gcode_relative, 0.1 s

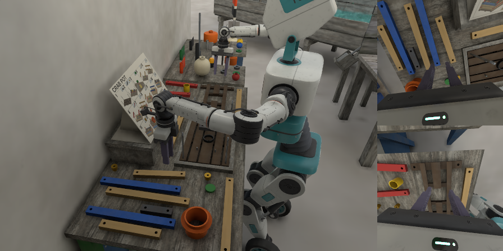R 500 -384 147, -2 17 -98, -100 -7 1, 58. L 405 492 170, 0 -1 -100, 16 -99 1, 36. Base. Camera -17 1189 900, 35 -74 -58, -91 -43 -1

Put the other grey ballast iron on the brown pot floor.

T1 G91 G1 X27.1 Y9.0 Z-4.6 A1.4 B-0.1 C-8.7 S57.6
T2 G91 G1 X-6.0 Y23.1 Z-13.5 A-0.1 B-0.2 C1.1 S36.1
